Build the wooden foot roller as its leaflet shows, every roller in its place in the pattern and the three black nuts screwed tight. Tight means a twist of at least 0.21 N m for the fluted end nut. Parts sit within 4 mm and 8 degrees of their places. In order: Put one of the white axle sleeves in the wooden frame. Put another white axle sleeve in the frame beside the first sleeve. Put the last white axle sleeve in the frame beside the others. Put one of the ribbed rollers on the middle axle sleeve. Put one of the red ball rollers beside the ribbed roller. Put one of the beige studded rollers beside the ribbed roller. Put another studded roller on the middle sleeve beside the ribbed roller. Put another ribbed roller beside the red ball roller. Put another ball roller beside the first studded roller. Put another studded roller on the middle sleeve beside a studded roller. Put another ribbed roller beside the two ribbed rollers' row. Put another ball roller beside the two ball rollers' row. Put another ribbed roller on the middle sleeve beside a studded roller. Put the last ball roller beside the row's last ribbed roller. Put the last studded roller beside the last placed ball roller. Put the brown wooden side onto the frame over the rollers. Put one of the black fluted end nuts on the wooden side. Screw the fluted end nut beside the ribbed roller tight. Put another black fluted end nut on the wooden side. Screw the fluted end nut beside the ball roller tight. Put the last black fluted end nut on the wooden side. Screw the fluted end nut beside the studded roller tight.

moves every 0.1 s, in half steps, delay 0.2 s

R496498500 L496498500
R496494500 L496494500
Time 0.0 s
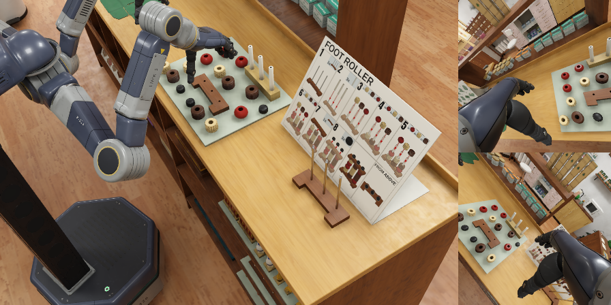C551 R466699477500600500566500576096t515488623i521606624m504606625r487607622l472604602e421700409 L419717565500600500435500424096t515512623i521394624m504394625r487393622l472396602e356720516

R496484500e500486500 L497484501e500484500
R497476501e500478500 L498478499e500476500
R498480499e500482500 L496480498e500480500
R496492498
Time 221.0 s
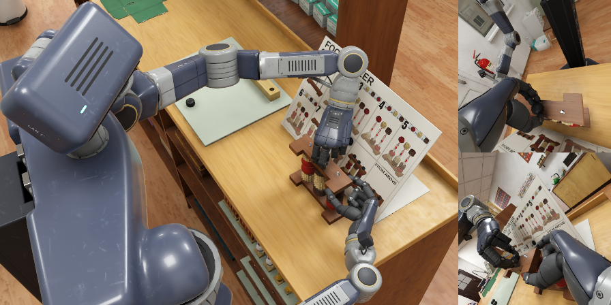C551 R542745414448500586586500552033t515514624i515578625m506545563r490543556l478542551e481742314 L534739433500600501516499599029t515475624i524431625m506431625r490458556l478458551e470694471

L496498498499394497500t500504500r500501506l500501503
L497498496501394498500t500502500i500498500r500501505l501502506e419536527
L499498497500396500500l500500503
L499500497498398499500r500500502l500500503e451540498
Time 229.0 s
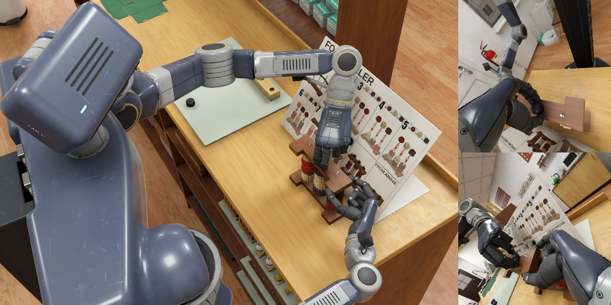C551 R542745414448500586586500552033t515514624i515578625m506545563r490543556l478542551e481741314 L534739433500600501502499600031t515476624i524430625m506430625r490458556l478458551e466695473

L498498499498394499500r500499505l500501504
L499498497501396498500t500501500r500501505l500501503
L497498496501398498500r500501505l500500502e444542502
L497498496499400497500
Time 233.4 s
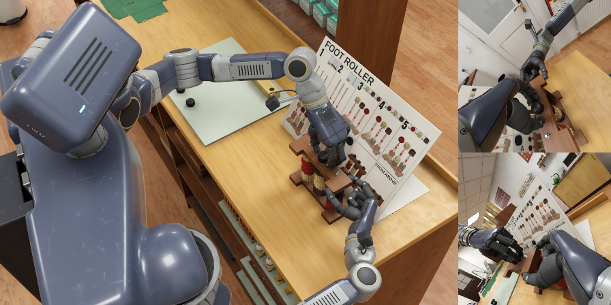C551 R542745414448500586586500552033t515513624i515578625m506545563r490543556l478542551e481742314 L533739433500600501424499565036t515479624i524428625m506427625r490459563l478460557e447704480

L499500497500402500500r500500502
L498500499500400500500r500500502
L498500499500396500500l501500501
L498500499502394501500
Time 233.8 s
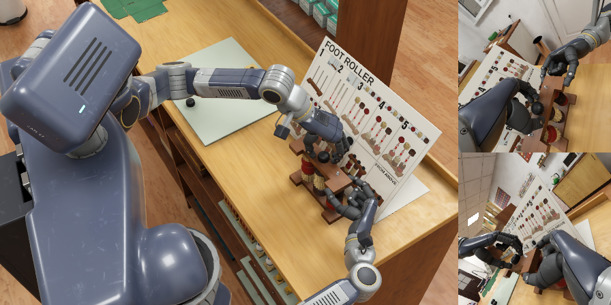C551 R542745414448500586586500552033t515513624i515578625m506545563r490543556l478542551e481742314 L534739433500600500400500496037t515479624i524427625m507427625r490460565l478460558e445712476

L499500497502394501500t500497500i500503500m500503500l501501501e578500454
L498502499502392501500t500489500i500512500m500512500e587488449
L498500499502398501500t500488500i500512500m500512500
L496500498504434502500t500499500i500501500m500501500
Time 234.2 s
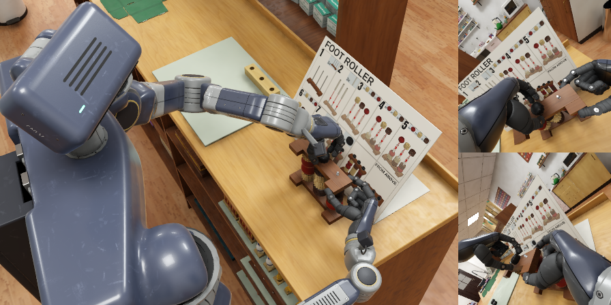C551 R542745414448500586586500552033t515513624i515578625m506545563r490543556l478542551e481742314 L534739433501600499426500433029t515476624i524431626m507432625r490460566l479461559e459713467

L496500498503474504500t503486496i499502498m499503497r500500499l500500499
Lt505472489i498509495m499511493r500500497l500500497
Lt506466485i498515494m499516492
L497498501500504500500t505468486r500500497l501500497
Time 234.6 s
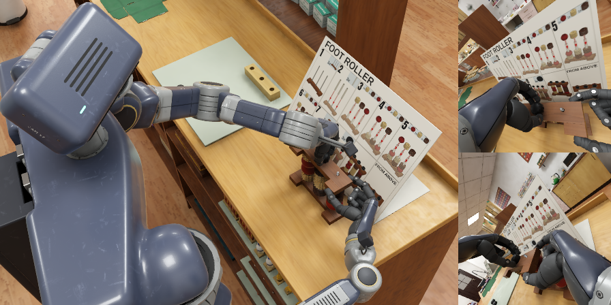C551 R542745414448500586586500552033t515514624i515578625m506545563r490543556l478542551e481742314 L534739433500600500449500414022t514471624i524435624m506434625r490460564l479461557e466713460

L497498501500536500500t505466485i497518494m499518492r500500497l501499497
L497498501500572500500e449494552
L497498501500592500500r500500497l500500498
L497498501500596500500l500500498
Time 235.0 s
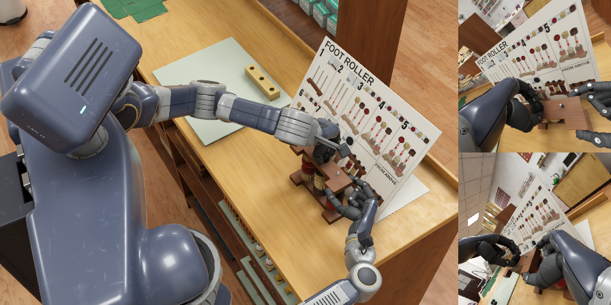C551 R542745414448500586586500552033t515514624i515578625m506545563r490543556l478542551e481742314 L534739433500600500422500438021t516471624i523435625m506435624r490460561l479460554e460713466

L498498499500596500500m500517493r500499497e435486549
L498498499500596500500
L498498499500588500500t501466485l500499499
L499498497498576499500r499499499
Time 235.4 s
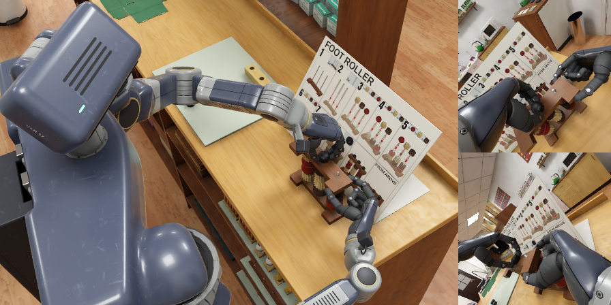C551 R542745414448500586586500552033t515513624i515578625m506545563r490543556l478542551e481742314 L533739433500600501400500495021t517471624i523435625m507435625r490459558l479460552e446710476

L499498497498572499500
L499498497500570500500t499471488i498515495m499514494r500499499l500499499
L499498497500570500500r500499499
L497498496499570502500t500468486i498517494m499516493l500499499
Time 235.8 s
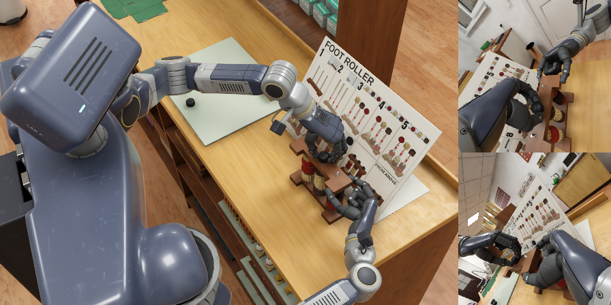C551 R542745414448500586586500552033t515513624i515578625m506545563r490543556l478542551e481742314 L534739433500600501413500548021t517471624i523435625m507435625r490458557l478459552e444706480

L496498498500570500500t500466485i498518494r500499499e536478497
Rt500530493 L496498498500568500500t499466485
L497498496500546500500t498466485
hold
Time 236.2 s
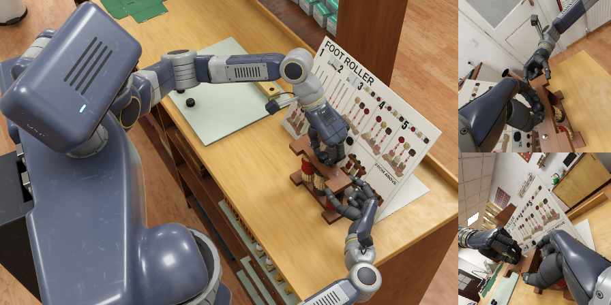C551 R542745414448500586586500552033t515513624i515578625m506545563r490543556l478542551e481742314 L534739433500600501447499585021t519471624i523434625m506436625r490457556l478458551e451702479

Lt496466485
hold
Lt495466485
L496498498
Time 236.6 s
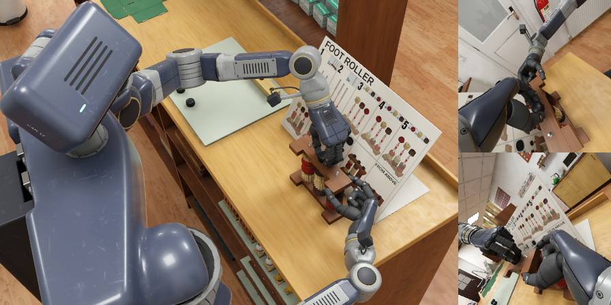C551 R541745414448500586586500552033t515513624i515577625m506545563r490543556l478542551e481742314 L534739433500600501454499589021t519471624i523434625m506436625r490457556l478458551e452702479

L496498498500504500500t494466485
L496498498500520500500
L496498498500538500500
L496498498500548500500t493466485
L496498498500548500500
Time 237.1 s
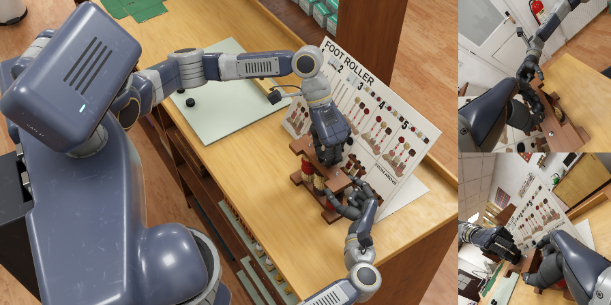C551 R541745414448500586586500552033t515513624i515577625m506545563r490543556l478542551e481742314 L534739433500600500471500596021t519471624i523434625m506436625r490457556l478458551e455701478

L496498498500532500500e530480491
L496498498500514500500t492466485i499518494
hold
Lt491466485
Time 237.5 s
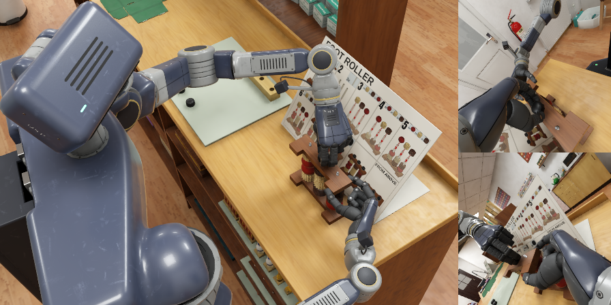C551 R542745414448500586586500552034t515513624i515577625m506545563r490543556l478542551e481742314 L534739433500600500489500599021t519471624i523434625m506436625r490457556l478458551e460698476

hold
hold
L496498498502516501500t490466485i497516495
L496498498502528501500
L496498498500520500500
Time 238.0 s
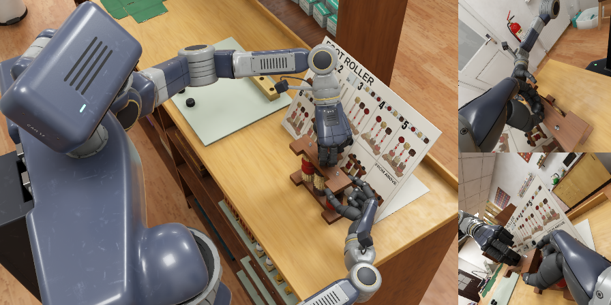C551 R542745414448500586586500552034t515513624i515577625m506545563r490543556l478542551e480742314 L534739433500600500492500600020t518471624i525435625m506436625r490457556l478458551e462697476

hold
L496498498500504500500
hold
hold
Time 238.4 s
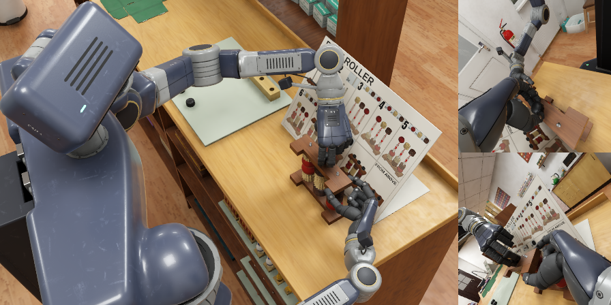C551 R542745414449500586586500551034t515513624i515577625m506545563r490543556l478542551e480742314 L534739433500600500500500600020t518471624i525435625m506436625r490457556l478458551e463696475

Lt495483495i499508498m500508497
Lt500499500i500501500m500501500
Lt500501500i500498500m500498500
Lt499502500i500497500m500497500
Lt499503500i500496500m500496500
L498498499m500497500
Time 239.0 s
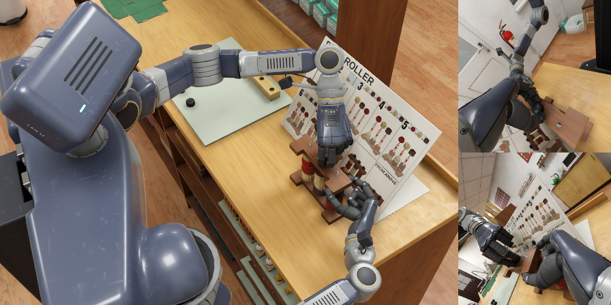C551 R542745414449500586586500551033t515513624i515577625m506545563r490543556l478542551e481742314 L534739433500600500501500600025t519474624i525434625m505434625r490457556l478458551e464696475

Lt499502499
Lt498502500m501499500r500501504l500501503
Lt498501500i499500500m501499500
Lt498500500m501499500r500502507l501502506
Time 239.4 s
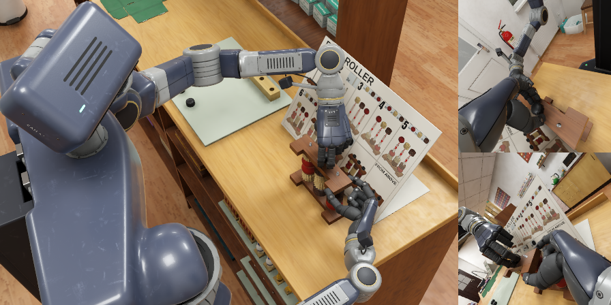C551 R542745414449500586586500551033t515513624i515577625m506545563r490543556l478542551e481742314 L534739433500600500502500600031t518477624i525430625m505431625r490457557l478458551e464696475

Ll500501503
Lt499500500i500499500r500499503l500500503
Lr500500502l500500502
L498488499t499504500i500495500m500495500r500500502
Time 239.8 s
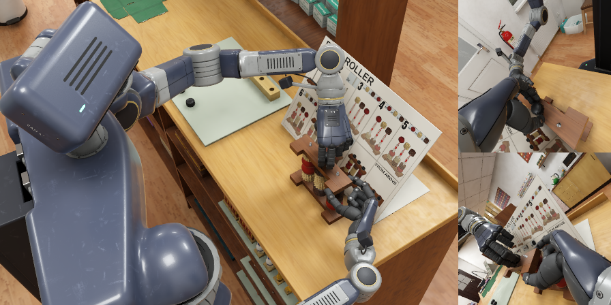C551 R542745414449500586586500551033t515513624i515577625m506545563r490543556l478542551e481742314 L534739433500600500502500600032t516477624i524430625m506430625r490459563l478460556e464696475

L498468499r500501502
L485456510500496500500l501500501
L465454531500488500500
L442470557500476500500e429504543
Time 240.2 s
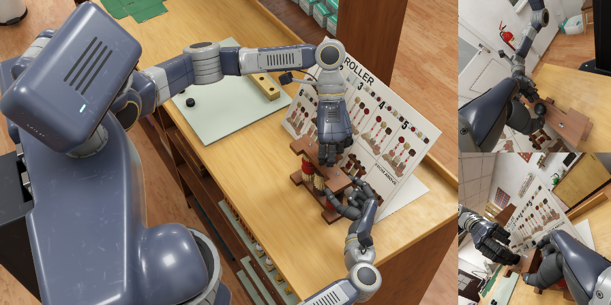C551 R542745414448500586586500552033t515513624i515577625m506545563r490543556l478542551e481742314 L532732435500600500499500600040t515480624i524425625m506425625r490459566l479460558e463694476

L422502576500468500500l500501501e395522546
L410524585500464500500e378536536
L408530589500464500500e375540521
L409530587499464502500e378536506
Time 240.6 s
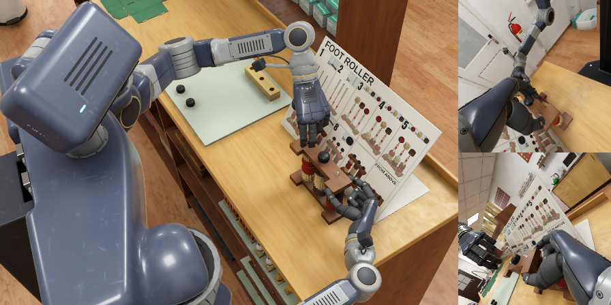C551 R542745414449500586586500551033t515513624i515577625m506545563r490543556l478542551e481742314 L515733452501600501475500597041t515481624i524425625m506425625r490460566l479461559e442699485

L412530586499464502500e383532493
Rt500532493 L410530585500462500500e389528483
L409528587502462501500e395524475
L409528587502464501500e407520470
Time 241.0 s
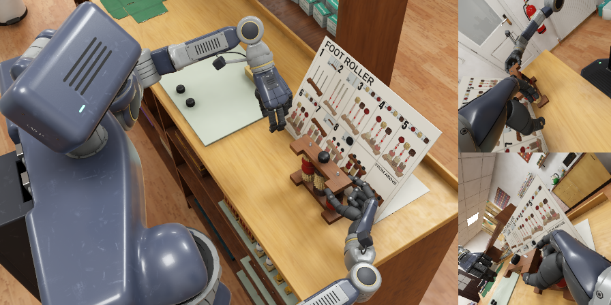C551 R542745414449500586586500551033t515513624i515577625m506545563r490543556l478542551e481742314 L495740471501600500449500586041t515481624i524425625m506425625r490460566l479461560e415707483

L411528588499464502500e419518465
L411530588499464502500e429514463
L411530588502464501500e438510464
L409528587502464501500e446508466
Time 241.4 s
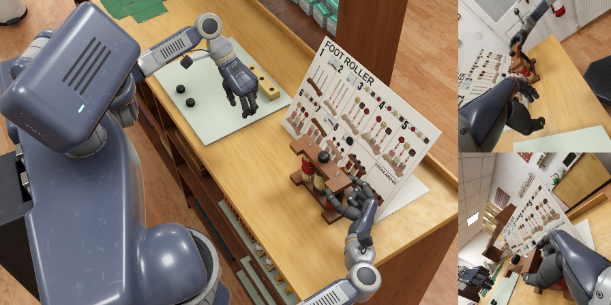C551 R542745414449500586586500551033t515513624i515577625m506545563r490543556l478542551e481742314 L476747490500600500427500569041t515481624i524425625m506425625r490460566l479461560e396711475

L409528587502462501500e456504472
L412528586500462500500e465500476
L412528586500464500500e473498483
L415530581502466501500e481496489
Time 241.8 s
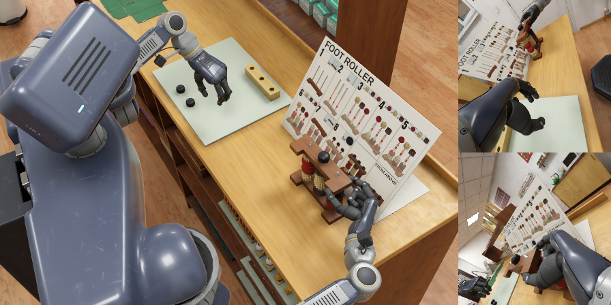C551 R542745414449500586586500551033t515513624i515577625m506545563r490543556l478542551e481742314 L458752507500600500412500548041t515481624i524425625m506425625r490460566l479461560e386712468

L424532573502470501500e488496493
Rt499531493 L444534553502476501500
L471536528502488501500
L491528509502496501500
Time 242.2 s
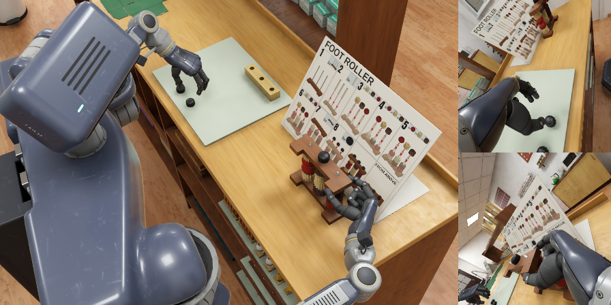C551 R542745414449500586586500551033t515513624i515577625m506545563r490543556l478542551e481742314 L441761524500600500403500526041t515481624i524425625m506425625r490460566l479461560e383712466

L498512499
hold
hold
hold
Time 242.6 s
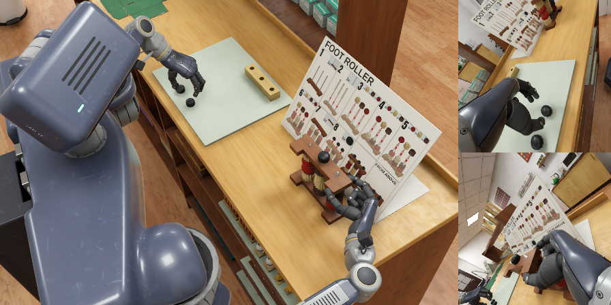C551 R542745414449500586586500551033t515513624i515577625m506545563r490543556l478542551e481742314 L441764524500600500403500526041t515481624i524425625m506425625r490460566l479461560e383713466

hold
hold
L502496496
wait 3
L499514497
L500530496498500499500
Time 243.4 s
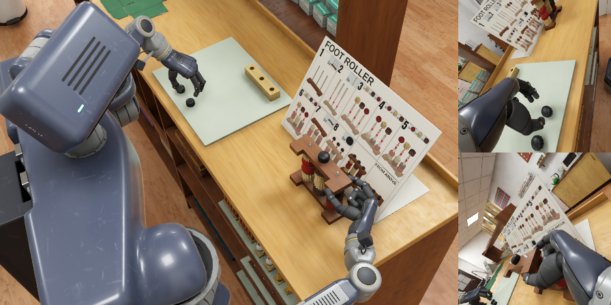C551 R542745414449500586586500551033t515513624i515577625m506545563r490543556l478542551e481742314 L441763524500600500403500526041t515481624i524425625m506425625r490460566l479461560e383713466

L500538496
L499538497t500496500i500504500m500504500
L499532497t500493500i500508500m500508500
L499524497t501491499i499504499m500504499r500500499l500500499
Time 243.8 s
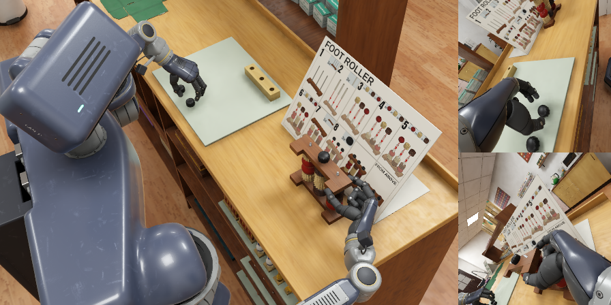C551 R542745414449500586586500551033t515513624i515577625m506545563r490543556l478542551e481742314 L441770524500600499403500526040t515481624i524425625m506425625r490460566l479461560e386715465

L499514497t500499500i500502500m500502500r500500501l501500500
Lt500503500i500504500m500504500
Li500503501r500500501l500500501
Li500504500m500504500
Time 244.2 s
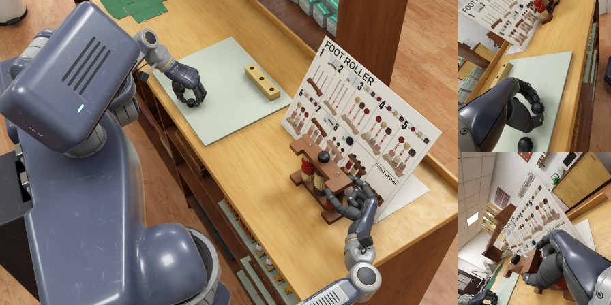C551 R542745414449500586586500551033t515513624i515577625m506545563r490543556l478542551e481742314 L442775524500600499403500526029t515474624i524431625m506431625r490460566l479461559e387716465

Lt501485497i499505498m500505498r500500498l500500499
Lt500498500i500502500m500501500r499500500l500499500
Lt500497500i500502500m500502500
Lt501485496i499510497m499510496r500500498l500500498
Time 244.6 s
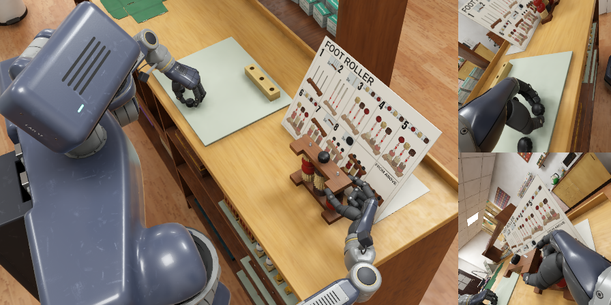C551 R542745414449500586586500551033t515513624i515577625m506545563r490543556l478542551e481742314 L441775524500600499403500526024t515474624i524435625m506435625r490460565l479461559e387716465

Lt503471490i498516494m499515493l501500497
Lt503471490r500500497
Li498514496m500513495r500500497l501499497
Lt502474491i498513496m500512495r500500497
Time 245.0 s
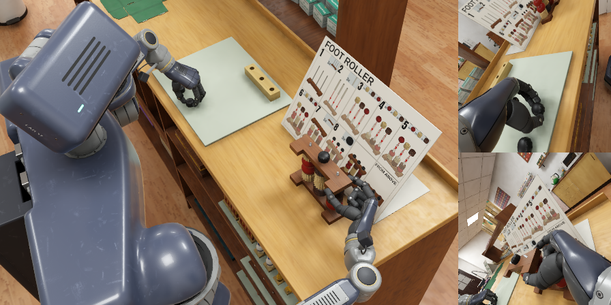C551 R542745414449500586586500551033t515513624i515577625m506545563r490543556l478542551e481742314 L441775524500600499403500526022t515474624i524437625m506437624r490460564l479461557e387716465

Lt502476492i498512496m500511496r500500497l500500498
L499494497t501482495i498510497m500509497r500500497l500500498
L498476499t501485496i498508497m500507497l500500498e489488503
L500456496502498501500t501487497i498507498m500506498r500499497l500499498
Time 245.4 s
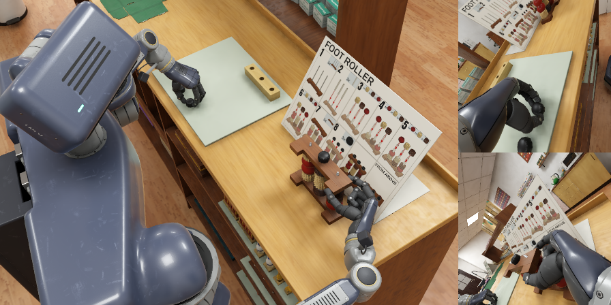C551 R542745414449500586586500551033t515513624i515577625m506545563r490543556l478542551e481742314 L442774524500600499403500526022t515474624i525437625m506437625r490460560l479460554e387716465

L516434479502494501500t501489497i498506498l500499498
L535424460500490500500t501489498
L560436435500486500500t501488497r500499499l500499499e485512474
L578454415500480500500t501485496i499508498m499507497e497530464
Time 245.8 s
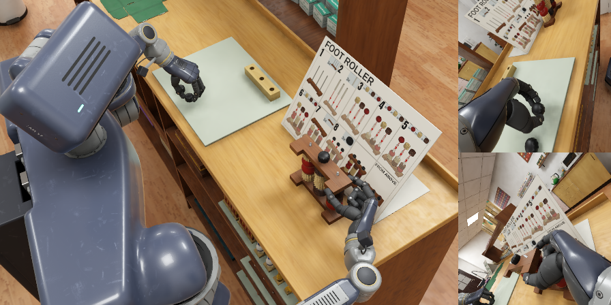C551 R542745414449500586586500551033t515513624i515577625m506545563r490543556l478542551e481742314 L444764521500600500403500523023t515475624i524437625m507437625r490459557l478459552e383715463

L586462405498478499500t501484496r499499499e518548458
L588462405498478499500t501484496r499499499e547564455
L588462405500478500500e574574452
L587462406500478500500e589572450
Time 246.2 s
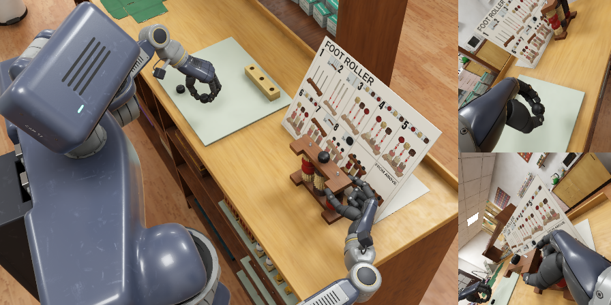C551 R542745414448500586586500552033t515513624i515577625m506545563r490543556l478542551e481742314 L461754503500600500400500508023t515475624i524437625m506437625r490458556l478458551e386725454

L585462407500478500500e593558455
L585464407500476500500e576536473
L585464407500476500500
L585462407498478499500
